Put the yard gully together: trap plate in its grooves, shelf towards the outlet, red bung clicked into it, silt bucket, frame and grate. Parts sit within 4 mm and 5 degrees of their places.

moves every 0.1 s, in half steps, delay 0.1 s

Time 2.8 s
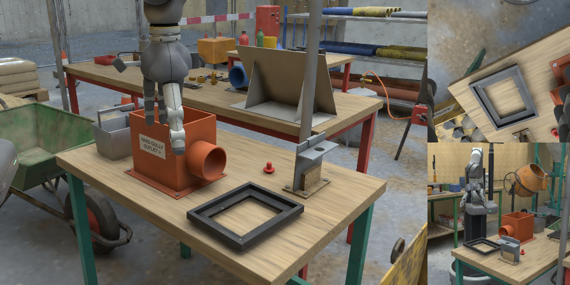C521 R475562441500600500472500596152t500408676i530590678m500590678r470590678e380465441

hold
Ri500503499r500503499
Ri500513494r500513494
Ri500520490r500520490
Ri500527483r500527483
Ri500521485r500521485
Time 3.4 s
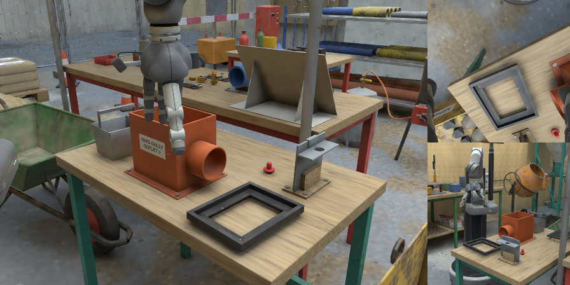C521 R475562441500600500472500596152t500408676i530606671m500590678r470606671e380465441

Ri500514489r500514489
Ri500507494r500507494
hold
hold
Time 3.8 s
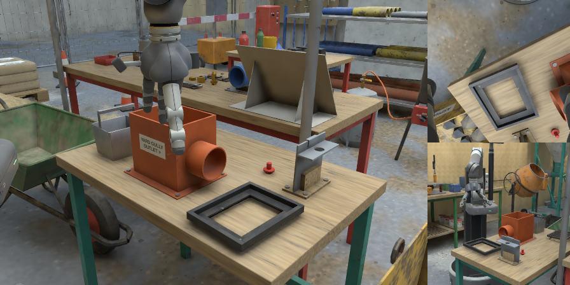C521 R475562441500600500472500596152t500407676i530624658m500590678r470624658e380465441

B504500499
B515500496
B530500492
B543500488
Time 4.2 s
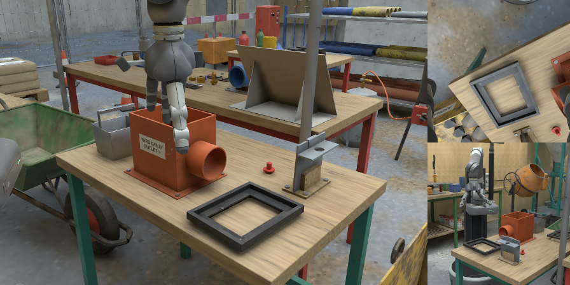C521 R481561441500600500473500596152t500407676i530624657m500590678r470624657e387465443

B552499486
B557499484
B558499486
B554499487
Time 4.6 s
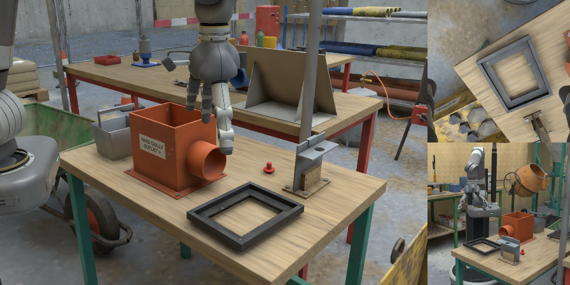C521 R502562441500600500477500597152t500407676i530624657m500590678r470624657e404465446

B546499488
B534500492
B520500496
hold
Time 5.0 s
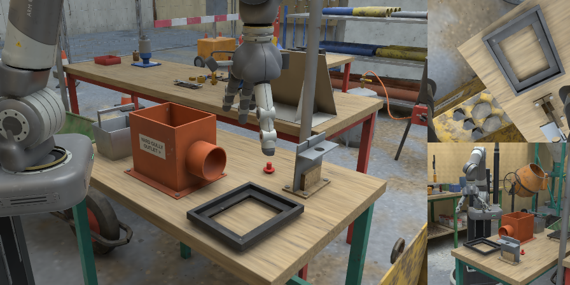C521 R521562441500600500480500598152t500407676i530624657m500590678r470624657e426465449

hold
hold
hold
R513504519500494500500t500502500m500498500
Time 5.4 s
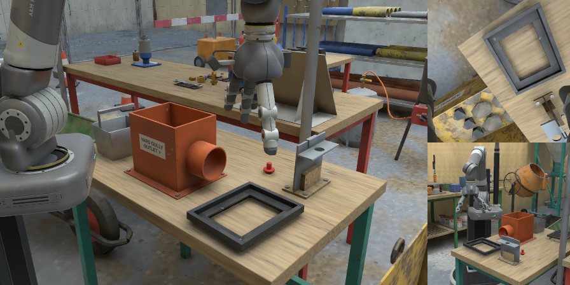C521 R520562440500600500480500598152t500407676i530624657m500590678r470624657e426465449

R525508537500488500500t500511500m500489500
R542514560500482500500t500512500m500488500
R554516577500476500500t500510499m500490499
R561518589500472500500t500508499m500490499
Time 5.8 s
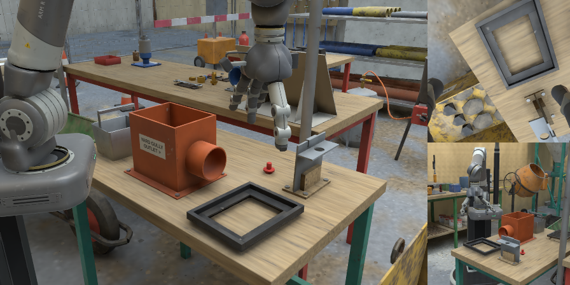C521 R527564450500600500469500595137t500418677i530624657m500579679r470624657e431467450

R565520594502470499500t500507500m500489500
R565522594502470499500t500507500m500488500
R564522594502468499500t500507500m500488500
R564520596502468499500t500507500m500488500
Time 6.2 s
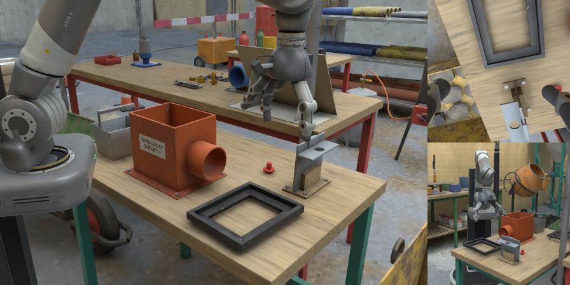C521 R543569474499600501446499584113t500427676i530624657m500563678r470624657e450476455

R565520592502470499500t500508500m500488500
R557518580501474497500t500508499m500488500
R548516569501478497500t500509499m500488500
R533510551502484499500t500509500m500488500
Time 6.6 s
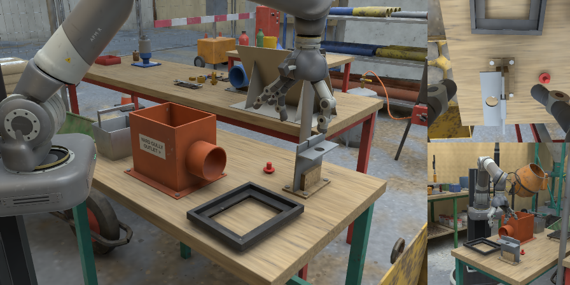C521 R555573492498600501430498571089t500436676i530624657m500549678r470624657e464487462

R523508533502490499500t500510500m500488500
R512502517t500510500m500488500
Rt500510500m500488500
Rt500511500m500488500
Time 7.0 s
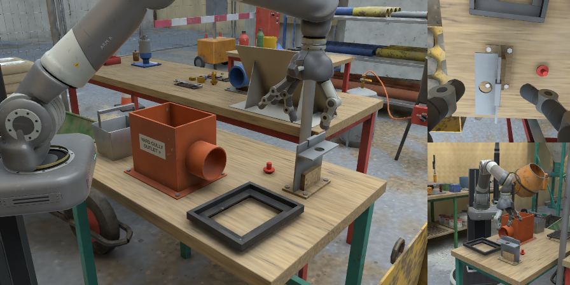C521 R558574497498600501426498568067t500446676i530624657m500536678r470624657e467491465

Rt500512500m500490500
Rt500512500m500495500
Rt500512500m500497500
Rt500512500
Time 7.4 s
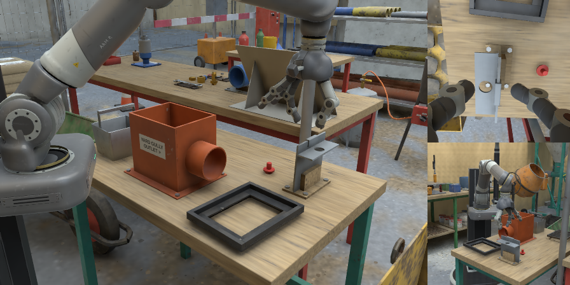C521 R558574497499600501427498568044t500459676i530624657m500526678r470624657e467490464

R507508506t500512500
R514522516t500502499m500496499
R523538527t500506498i500496504m500487496r500496504
R530548537t500502500i500501500m500498500r500501500
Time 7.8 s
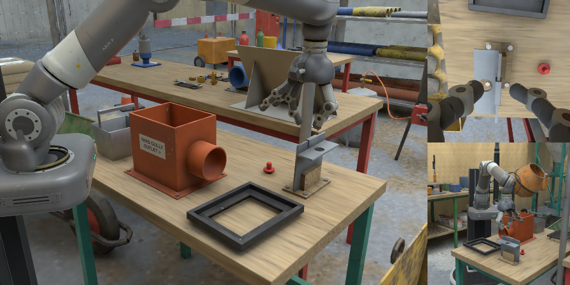C521 R561578500498600501427498568028t500469675i530624657m500520677r470624657e470494466

R529552535t500509498i500497503m500491497r500497503
R520550526t500502501i500501499m500506502r500501499
R510542513t500509501m500499502
R504536505t500501500i500501499m500498500r500501499
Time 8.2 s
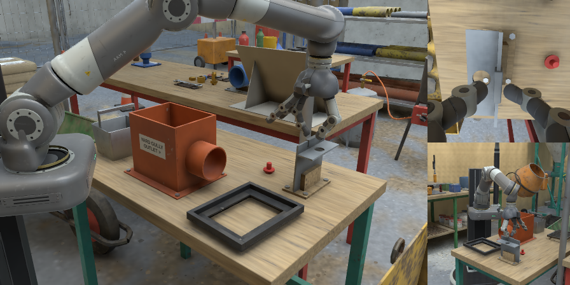C521 R566588506498600501427498568021t500474675i530623659m500518677r470623659e476502470

R500522500t500508498i500498502m500485495r500498502
R499510498t500504500i500502498m500499500r500502498
Rt500506499i500501499m500494499r500501499
Rt500511496i500498501m500486494r500498501
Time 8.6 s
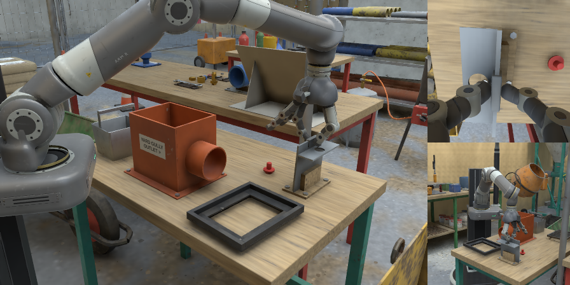C521 R566592506499600501427498568010t500479675i530621660m500513676r470621660e477503470

Rt500514494i500494505m500477489r500494505
Ri500493506m500478488r500493506
Rt500515494i500494504m500476488r500494504
R500482500i500495503r500495503
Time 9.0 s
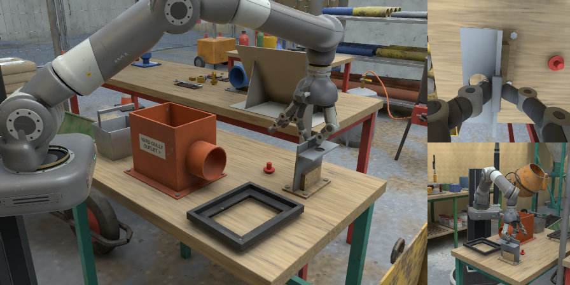C521 R566592506498600501427498568006t500482674i530613667m500511676r470613667e477503470

R500456500i500495503r500495503
R498420501i500493504r500493504
R494390501i500492505r500492505
R477376503
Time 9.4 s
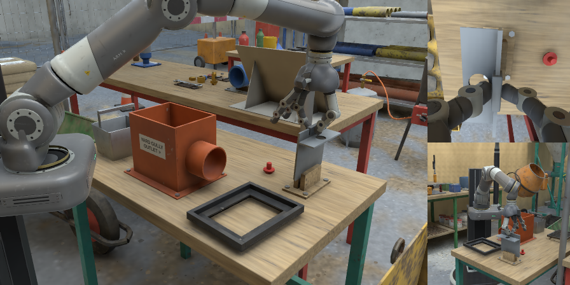C521 R566580506499600502427498568006t500482674i530606671m500511676r470606671e475501470

R453380508i500495503r500495503
R424396512
R400416516
R385428518
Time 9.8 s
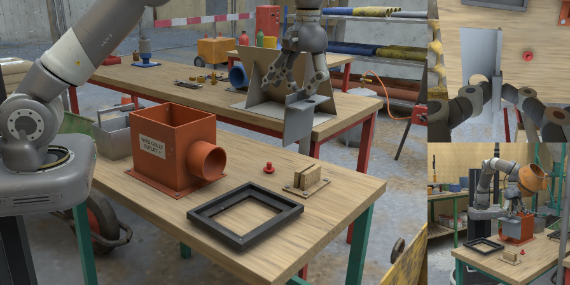C521 R550554508499600502427498568006t500482674i530600675m500511676r470600675e460485468

R381434518
R378440517
R378446517
R375454518
